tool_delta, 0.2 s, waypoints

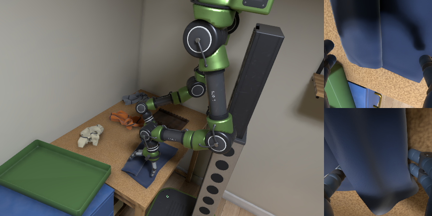R 36 918 1072, 4 100 -2, -87 4 50, 81, tips 0 -48 146, 12 49 147, -12 51 147. L 6 874 817, -32 93 18, 81 36 -47, 124, tips 0 71 146, 12 -70 146, -12 -70 146. Base. Camera 939, 7 52 85, 99 -13 0

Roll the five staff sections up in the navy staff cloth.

R500496500498500500487t500503499i500496500m500493500 L501501500502500500501t500501499i500500500m500500500 B500500500
